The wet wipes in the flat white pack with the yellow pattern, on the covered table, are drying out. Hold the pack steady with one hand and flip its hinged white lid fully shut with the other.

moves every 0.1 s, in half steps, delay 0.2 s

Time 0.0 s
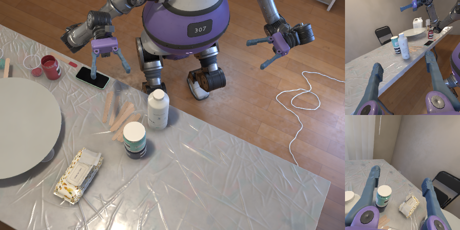C563 R462769421526507404404494473100e411830503 L593800468409515461460496592100e640851543

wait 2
R503500498
R510500497500498500500
R515498494501494502500e501496490
R521498492501492502500e503492485
R527498491502492503500e501490481
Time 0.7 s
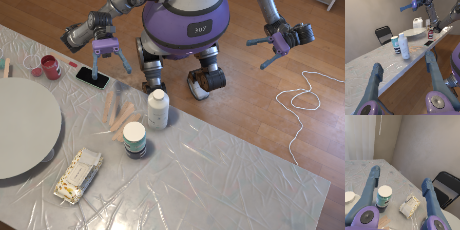C563 R464769420528508404404493471100e411830502 L593800468409515461460496592100e640851543

R532498491502492503500e500486477
R535498489502490503500e502484476
R539500487503488505500e501482474
R543500486503488505500e501476474
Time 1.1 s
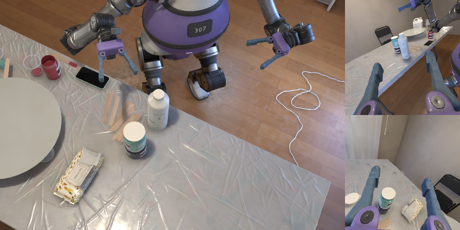C563 R470768418534510407407491465100e412827497 L593800468409515461460496592100e640851543

R545500485504488507500e502474471
R546500487505488509500e502470468
R546502487505488509500e501468469
R543504486506488510500e498464473
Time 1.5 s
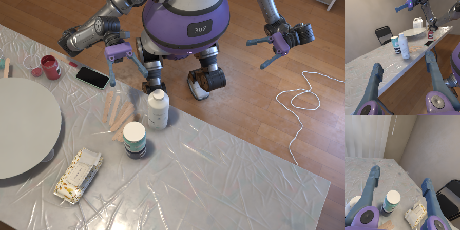C563 R482769414543516411411487455100e412821490 L593800468409515461460496592100e640851543

R540506486505490513500e497460474
R537510483505490513500e497458479
R531512482508492514500e497456479
R521514481508494514500e495454484
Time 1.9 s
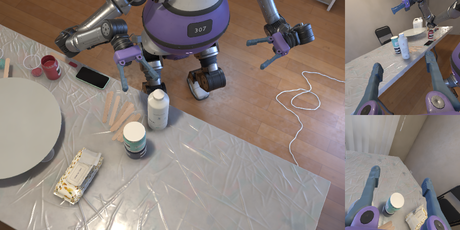C563 R490770411547523415416482449100e411812485 L593800468409515461460496592100e640851543

R514516480508498514500e490452492
R506518478509500516500e488450495
R493520476509502516500e488452500
R482524473511504515500e489458502
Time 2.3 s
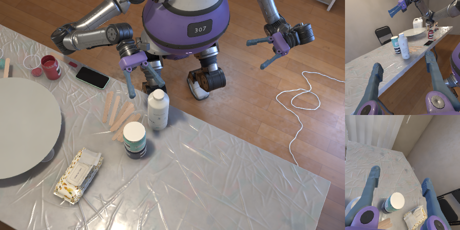C563 R493774405544536418420475446100e410801482 L593800468409515461460496592100e640851543

R473524474510508513500e486456508
R462524474512510512500e483454515
R450524474513512511500e484460516
R438526474512514509500e483470522
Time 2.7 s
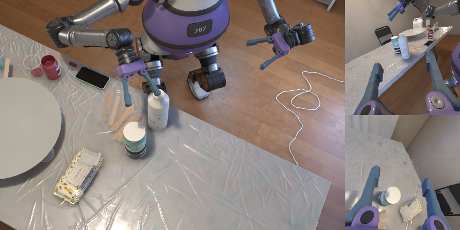C563 R487779400537545419419472448100e407791483 L593800468409515461460496592100e640851543

R432530475511516507500e483472526 Le501498502
R425530479512518505500e482476529 Le504500500
R421530484513518502500e486484527
R417532486513518502500e485486530 Le503498501
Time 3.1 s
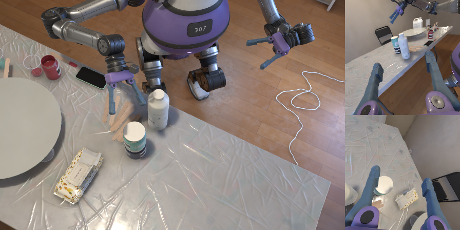C563 R472785395524554420415472456100e403785489 L593800468409515461460496592100e640851543

R418536490512518500500e487490529
R417536493512518497500e487498529
R419542496514518496500 Le495502496
R422542502513518495500
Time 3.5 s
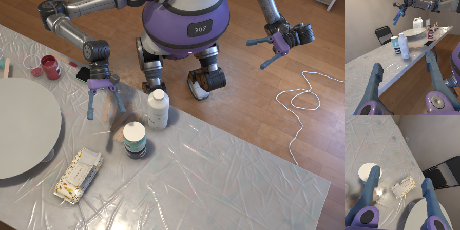C563 R453793392514562423409476465100e400783496 L593800468409515461460496592100e641850544

R429542505512518493500
R434542506510516494500e490504527
R441544507510514494500e491506524
R447542508511512491500e494520517 Le499502498
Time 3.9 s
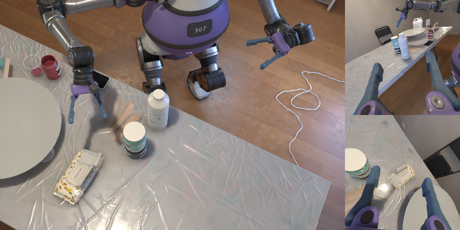C563 R437802393507568427404483476100e397784502 L593800468409515461460496592100e640851543

R454542508511512491500e496522516
R453548511510512489500e496526516 Le498500501
R458552511510512489500e498526517
R470542508508508490500e498518513
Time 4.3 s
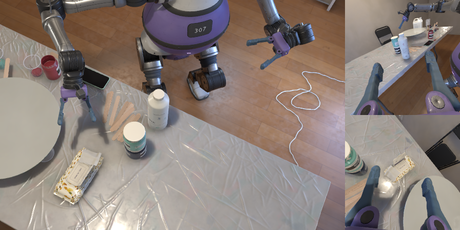C563 R427811395505573432402491483100e396787506 L593800468409515461460496592100e640851543

R479534508508506493500e500512507
R482528506506506494500e500514504
R487522505504504495500
R491516505503502498500
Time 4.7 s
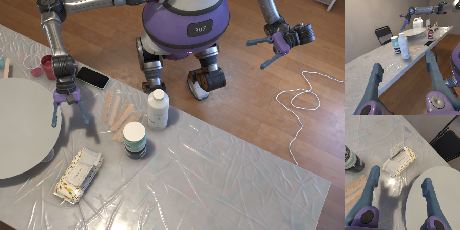C563 R422819396506576435401498488100e396791508 L593800468409515461460496592100e640851543

R495512503503502498500
R496508500
hold
hold
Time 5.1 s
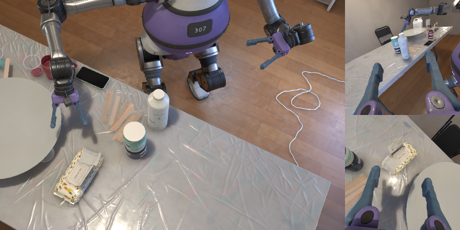C563 R420822397507577437401500490100e396792508 L593800468409515461460496592100e640851543

hold
R503506489500500500460
R504514475500500500460
R504524459500500500460
R505534449500500500460
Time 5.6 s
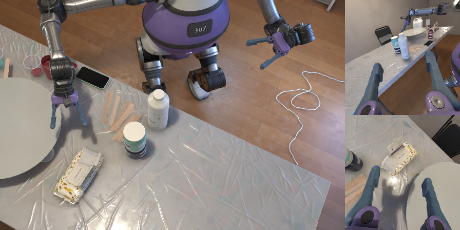C563 R420823394507577437401500490097e396790506 L593800468409515461460496592100e640851543

R505540446498500501460
R506544448498500501463
R506548450e524480449
R503550454e525492451
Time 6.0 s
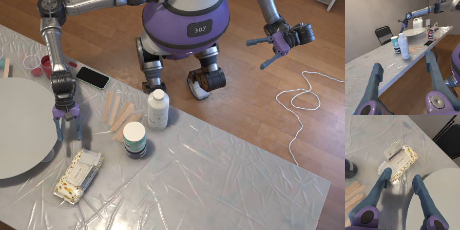C563 R421831384506577437401500490028e400782495 L593800468409515461460496592100e640851543

R503554457e526500453
R503556461
R504560467
R503562473
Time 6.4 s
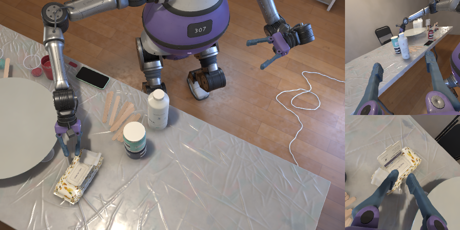C563 R422842374507577437401500489020e406781484 L593800468409515461460496592100e640851543

R501558481
R500548488
R500534496
R500522500
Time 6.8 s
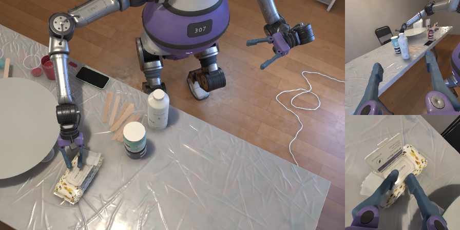C563 R423857368506577437401500490020e411784477 L593800468409515461460496592100e640851543

R498514501
hold
hold
R508514493504500500500 L499500498500500500460
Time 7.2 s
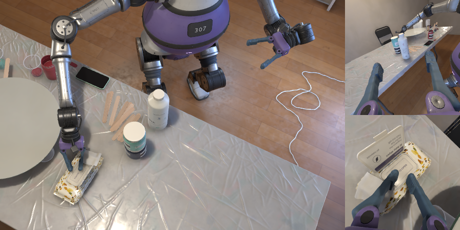C563 R423858368507576436401500490020e412785477 L593800468409515461460496592100e640851543

R519514484 L499500498500500500460
R538514471507500500500 L498502497500500500460
R556514460510500501500 L498502497502500499460
R576514451510500501500 L494506490502500499460
